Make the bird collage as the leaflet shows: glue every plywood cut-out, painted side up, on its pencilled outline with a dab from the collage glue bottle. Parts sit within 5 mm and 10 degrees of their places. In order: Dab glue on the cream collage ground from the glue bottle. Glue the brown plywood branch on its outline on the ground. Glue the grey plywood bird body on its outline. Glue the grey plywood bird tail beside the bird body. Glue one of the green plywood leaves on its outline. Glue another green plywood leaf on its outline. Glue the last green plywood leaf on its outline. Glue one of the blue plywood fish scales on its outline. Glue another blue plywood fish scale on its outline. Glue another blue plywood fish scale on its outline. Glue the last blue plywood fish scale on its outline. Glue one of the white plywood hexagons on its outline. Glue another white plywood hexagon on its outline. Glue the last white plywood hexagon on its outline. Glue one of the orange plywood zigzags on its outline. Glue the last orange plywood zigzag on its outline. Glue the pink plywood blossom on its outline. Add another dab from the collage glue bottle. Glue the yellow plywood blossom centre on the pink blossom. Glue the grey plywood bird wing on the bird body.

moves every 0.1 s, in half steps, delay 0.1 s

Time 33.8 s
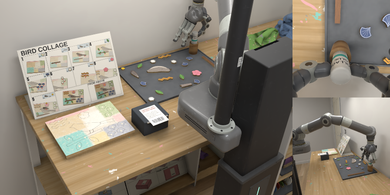C537 R572761736500600500415500448027t500473657i530594676m500523660r470603673e587659644

R499508498
hold
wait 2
Rt500503499m500495498r500503499
Rt500500501m500499500r500501500
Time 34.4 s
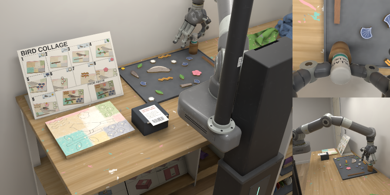C537 R572763736500600500415500448027t500473657i530594676m500523660r470603673e587660644

Rt500498500m500501500
Rt500497500m500503500
R500500500500502500500t500496500m500504500
Rt500493499i500509496m500509499r500506496
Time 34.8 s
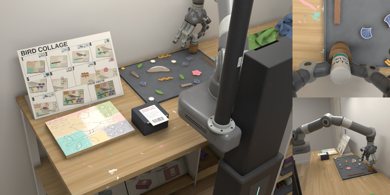C537 R572762736500600500415500448030t500471658i530594676m500525661r470603673e587660644

Rt500494500i500519490m500507500r500508495
Rt500497500i500518490r500515489
Ri500516490r500511492
Ri500513491r500514489
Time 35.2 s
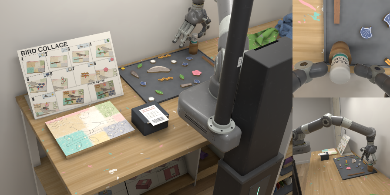C537 R572762736500600500414500449044t500465658i530609668m500532660r470608670e587660644

Ri500510492r500513490
Ri500507494
Rr500507494
Ri500505496
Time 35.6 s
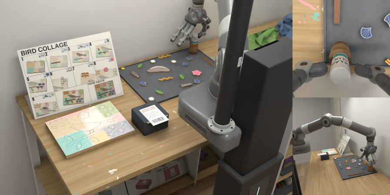C537 R572762736500600500414500449044t500465658i530621661m500532660r470621660e587660644

hold
hold
R500478500t500510500i500501499m500491500
R502452499t500503500m500498499
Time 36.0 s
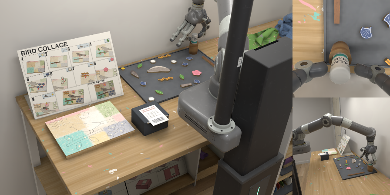C537 R572762736500600500414500449044t500465658i530625657m500532660r470625657e587660644

R506428491t500504499i500497502m500495498r500498501e513458483
R513420480500502500500t500503500i500500499m500495500r500500499
R528438462498512501500i500501499m500496500r500501499
R537464449498526501500m500496501
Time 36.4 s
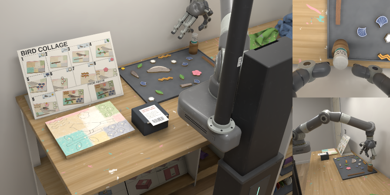C537 R574748734500600501414500449033t500470657i530622659m500527659r470622659e589650640

R530484458498546501500t500504500m500496500
R518494475499560503500
R513500483499566503500t500504500
R513500483498566501500t500500499
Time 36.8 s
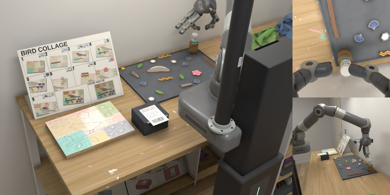C537 R580743725499600501402499480024t500474658i530625657m500522660r470625657e593639634

R515498482498566501500t500502498i500496503m500495498r500497503
R515500482499566503500t500499500i500500501m500499500r500499500
R515502482499566503500t500502499i500498502m500496498r500498502
R515504482501566502500t500502501i500502498m500502501r500501499
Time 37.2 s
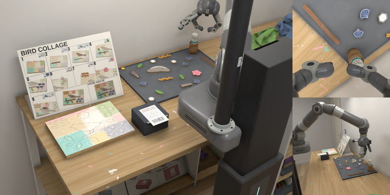C537 R583743722498600501405497532020t500476657i530622659m500519659r470624658e592634631

R513504483501566502500r500504496
R511506484501564502500r500503497
R514508484501566502500r500503497
R514512484501566502500
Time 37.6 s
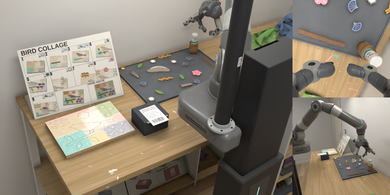C537 R586745718497600503433496574019t500477658i530624657m500520660r470622659e590630628

R509514485503566501500r500504496
R509514488503566501500
R509516488502564499500
R510520489502564499500
